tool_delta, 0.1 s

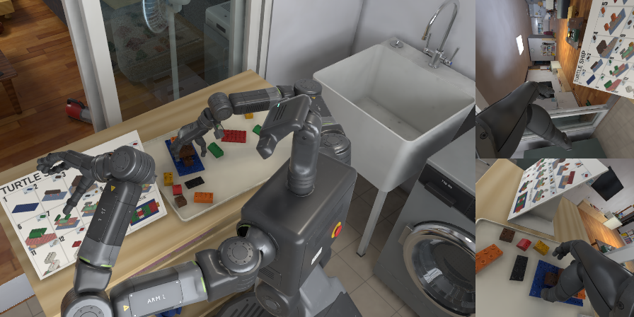R -121 1113 1095, -1 100 1, -98 0 -18, 73, tips 15 3 124, 24 91 125, 6 91 125, -10 40 64, -22 40 58. L -372 788 656, -71 63 -33, 52 15 -84, 96, tips 15 12 123, 21 -106 124, 4 -106 125, -13 -107 122, -28 -104 102. Base. Camera 1201, 3 72 70, 100 -4 0

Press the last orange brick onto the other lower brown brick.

R570487508501501512501t500499500i500500500m500500500r500500502l501500501 L500500500500500500500 B500500500
